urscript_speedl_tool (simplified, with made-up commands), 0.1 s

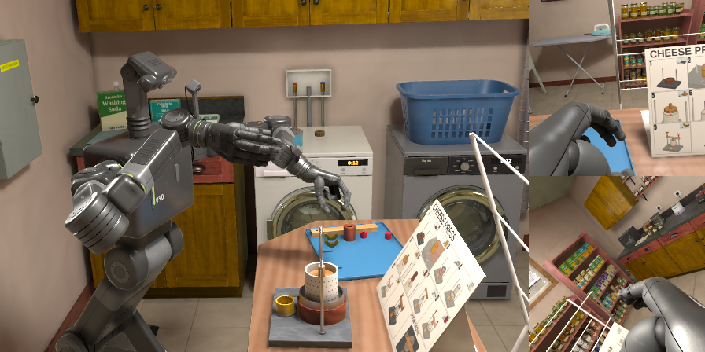R 1 350 1279, 97 16 16, 17 -4 -98, 96, tips 15 -12 123, 21 106 124, 4 106 125, -13 107 122, -28 104 102. L 182 656 1621, 22 84 -50, -96 11 -24, 35, tips 15 -22 125, 24 -72 125, 6 -72 125, -10 -40 66, -21 -39 59. Base. Camera 874, -1 32 95, 100 3 0

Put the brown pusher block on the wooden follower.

right: speedl(in_tool([0.000, 0.000, 0.000, 0.00, 0.00, 0.00]), a=5)
right: rq_move(0)
right: set_thumb([0.000, 0.000, 0.000])
right: set_index([0.000, 0.000, 0.000])
right: set_middle([0.000, 0.000, 0.000])
right: set_ring([0.000, 0.000, 0.000])
right: set_little([0.000, 0.000, 0.000])
left: speedl(in_tool([-0.205, -0.111, -0.010, 0.28, 0.06, -0.51]), a=5)
left: rq_move(162)
left: set_thumb([0.000, 0.000, 0.000])
left: set_index([0.000, 0.000, 0.000])
left: set_middle([0.000, 0.000, 0.000])
left: set_ring([0.000, 0.000, 0.000])
left: set_little([0.000, 0.000, 0.000])
set_base([0.000, 0.000, 0.00])
